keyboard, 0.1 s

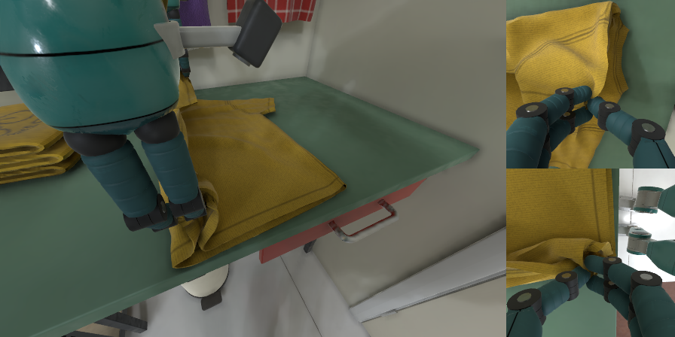R -66 125 95, 0 100 1, 38 0 -92, 0, tips 0 -9 145, 12 2 146, -12 2 146. L -152 83 400, -4 99 10, -38 -11 92, 0, tips 0 5 147, 12 -7 148, -12 -5 146. Base. Head -15 42. Camera 1043, 0 67 74, 100 0 0

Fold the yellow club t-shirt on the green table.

R> d2 f2 w1 q1 L> d5 f7 w2
